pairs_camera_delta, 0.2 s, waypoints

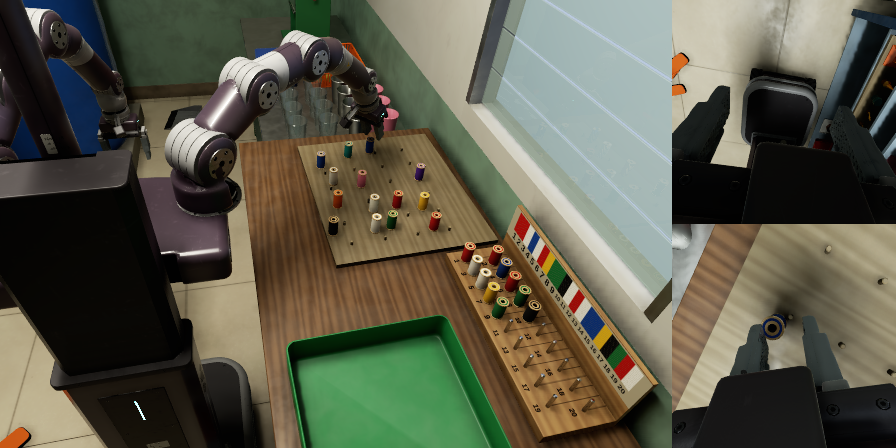R 115 -280 1423, 21 45 87, 79 44 -42, 34. L -600 -199 1353, -5 73 68, 97 -12 19, 94. Base. Camera 862, 5 -73 -68

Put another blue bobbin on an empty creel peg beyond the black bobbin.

R: position x=-5 y=-10 z=+12 rotation rx=+0.6 ry=-0.6 rz=-1.1 | L: position x=+0 y=+0 z=+0 rotation rx=+0.1 ry=+0.0 rz=+0.0
